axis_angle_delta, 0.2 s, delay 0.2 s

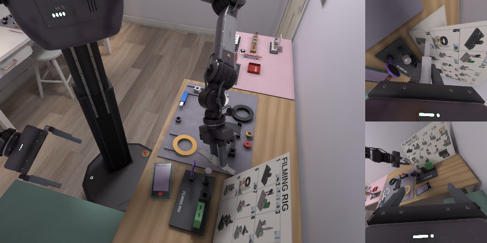R 381 -164 291, 50 71 -50, 60 -70 -39, 110. L 529 244 176, 56 -12 -82, 82 19 54, 24. Base. Camera 807 -78 833, -56 35 -75, 50 86 3

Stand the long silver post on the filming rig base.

right position: 0.0 0.0 0.0; rotation: -0.18 -0.98 -0.06 0.1
left position: 2.0 -4.1 1.4; rotation: -0.87 0.22 0.43 31.0; gripper: 1.0
base: 0.0 0.0 0.0
